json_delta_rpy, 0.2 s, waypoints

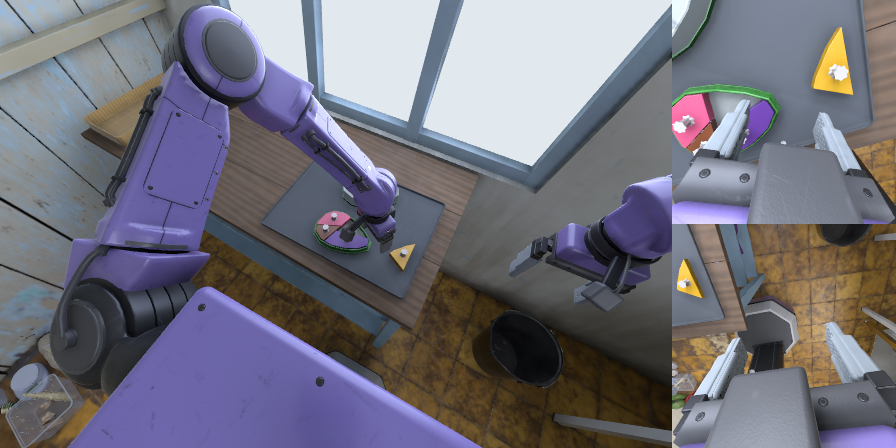R 425 -213 268, 0 0 -100, 0 -100 0, 94. L 476 105 85, 12 -8 -99, -53 -85 0, 76. Camera 111 31 708, 47 25 -84, 47 -88 0

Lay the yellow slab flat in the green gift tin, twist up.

{"right": {"position": {"x": 0.1, "y": 0.8, "z": 0.4}}, "left": {"position": {"x": 12.2, "y": -64.3, "z": 2.0}, "rotation": {"roll": 4.0, "pitch": 5.8, "yaw": 23.2}}}
